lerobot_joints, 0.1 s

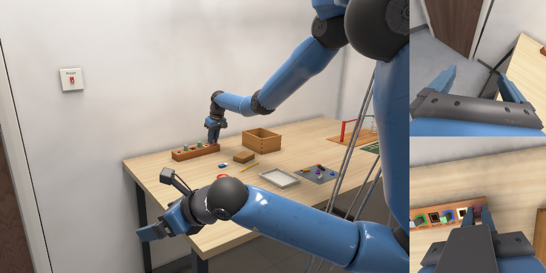R joints 48 42 48 2 -75 -6, 514 -693 56, 19 -17 -97, -68 -73 0, 20. L joints -1 -21 129 25 -56 159, 465 131 143, 76 -36 -54, -36 -93 12, 94. Torso joints 651. Base. Camera 224 672 530, 22 -92 -31, -97 -23 -2
{"right_j1.pos": 48.3, "right_j2.pos": 42.0, "right_j3.pos": 47.9, "right_j4.pos": 1.7, "right_j5.pos": -75.0, "right_j6.pos": -5.6, "right_grip.pos": 21, "left_j1.pos": -0.9, "left_j2.pos": -21.4, "left_j3.pos": 129.0, "left_j4.pos": 25.2, "left_j5.pos": -55.6, "left_j6.pos": 159.2, "left_grip.pos": 100, "t1.pos": 650.6, "forward.pos": 0.0, "left.pos": 0.0, "turn_left.pos": 0.0}

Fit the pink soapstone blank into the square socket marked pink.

{"right_j1.pos": 48.3, "right_j2.pos": 42.0, "right_j3.pos": 47.9, "right_j4.pos": 1.6, "right_j5.pos": -75.0, "right_j6.pos": -5.6, "right_grip.pos": 28, "left_j1.pos": -0.9, "left_j2.pos": -21.4, "left_j3.pos": 129.0, "left_j4.pos": 25.2, "left_j5.pos": -55.6, "left_j6.pos": 159.2, "left_grip.pos": 100, "t1.pos": 650.6, "forward.pos": 0.1, "left.pos": -0.1, "turn_left.pos": 0.0}
